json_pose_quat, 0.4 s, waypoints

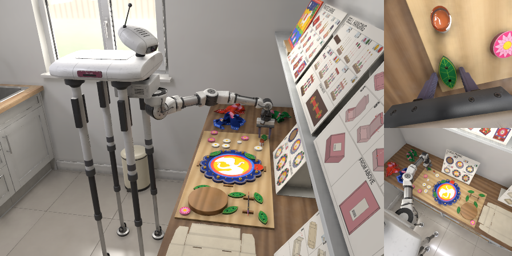R 863 311 27, 0 0 -100, -100 3 0, 52. Base. Camera 785 -1657 1005, -18 88 -43, 98 19 -2
{"arm": {"position": [0.863, 0.311, 0.027], "rotation": [0.000, -0.697, 0.718, 0.001], "gripper": 0.052}, "base": [0.000, 0.000, 0.000]}

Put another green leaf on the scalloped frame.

{"arm": {"position": [0.863, 0.310, 0.026], "rotation": [0.001, -0.696, 0.718, 0.000], "gripper": 0.034}}
